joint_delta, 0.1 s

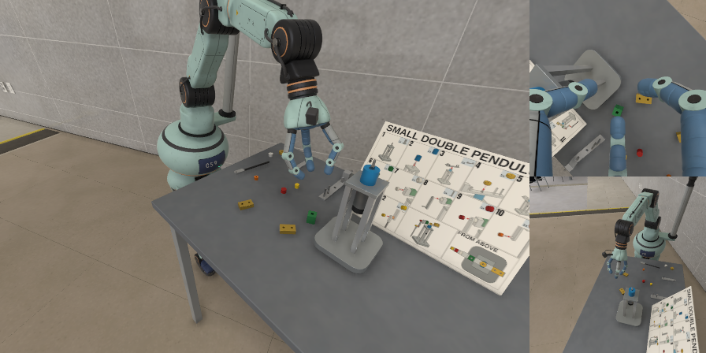R joints 14 27 65 4 55 152, 644 -147 254, 37 -7 -93, -90 -26 -34, 48, tips 0 -33 146, 28 16 146, -27 16 146. Torso joints 183. Base. Camera 877 -545 529, -57 61 -56, 71 70 4

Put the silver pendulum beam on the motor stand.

R485485527495486505499t500501500i497498499m502498499 B500500500
